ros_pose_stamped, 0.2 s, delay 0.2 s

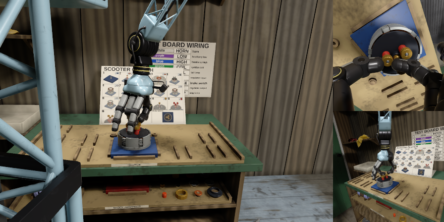R 545 -73 109, -10 3 -99, -96 27 11, 12, tips 0 -20 158, 30 95 175, 0 15 161, -30 95 176. Camera -281 -303 405, 95 15 -28, 16 -99 4
pose: {position: {x: 0.5450, y: -0.0725, z: 0.1093}, orientation: {x: 0.602, y: -0.797, z: -0.044, w: 0.032}}
gripper: {position: 0.0118}
thumb: {thumb_x: 0.0000, thumb_y: -0.0199, thumb_z: 0.1579}
index: {index_x: 0.0303, index_y: 0.0952, index_z: 0.1754}
middle: {middle_x: 0.0000, middle_y: 0.0152, middle_z: 0.1606}
ring: {ring_x: -0.0303, ring_y: 0.0953, ring_z: 0.1761}

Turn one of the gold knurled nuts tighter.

pose: {position: {x: 0.5451, y: -0.0728, z: 0.1090}, orientation: {x: 0.599, y: -0.799, z: -0.044, w: 0.032}}
gripper: {position: 0.0173}
thumb: {thumb_x: 0.0000, thumb_y: -0.0235, thumb_z: 0.1578}
index: {index_x: 0.0303, index_y: 0.0991, index_z: 0.1739}
middle: {middle_x: 0.0000, middle_y: 0.0192, middle_z: 0.1606}
ring: {ring_x: -0.0303, ring_y: 0.0993, ring_z: 0.1742}
